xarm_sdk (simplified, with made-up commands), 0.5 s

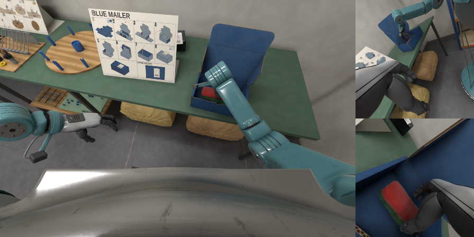R 530 -202 860, -8 -27 -96, 96 -29 0, 71, tips 15 3 124, 21 89 125, 4 89 125. L 294 279 910, -3 -3 -100, -61 80 -1, 71, tips 15 -4 125, 22 -90 126, 4 -90 126. Base. Head 0 63. Camera 123 0 1368, 45 0 -89, 0 -100 0
right.set_servo_cartesian([529.6, -201.6, 860.1, -180.0, 16.2, 73.3])
right.set_gripper_position(629)
right.move_thumb(14.7, 3.3, 124.3)
right.move_index(21.3, 89.3, 125.3)
right.move_middle(3.7, 89.4, 125.2)
left.set_servo_cartesian([294.4, 279.4, 910.4, -179.6, -2.3, -142.8])
left.set_gripper_position(627)
left.move_thumb(15.2, -3.8, 124.7)
left.move_index(21.6, -89.6, 125.6)
left.move_middle(4.4, -89.8, 125.8)
base.move(0.0, 0.0, 0.0)
head.move(0.0, 63.0)

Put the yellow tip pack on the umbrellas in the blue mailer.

right.set_servo_cartesian([507.0, -195.1, 925.7, -179.9, 16.2, 73.2])
right.set_gripper_position(630)
right.move_thumb(14.8, 2.7, 124.3)
right.move_index(21.3, 89.5, 125.3)
right.move_middle(3.8, 89.4, 125.2)
left.set_servo_cartesian([294.5, 279.3, 910.4, -179.6, -2.3, -142.8])
left.set_gripper_position(628)
left.move_thumb(15.3, -3.9, 124.7)
left.move_index(21.5, -89.1, 125.6)
left.move_middle(4.5, -90.0, 125.8)
base.move(0.1, -0.2, 0.0)
head.move(0.0, 62.9)
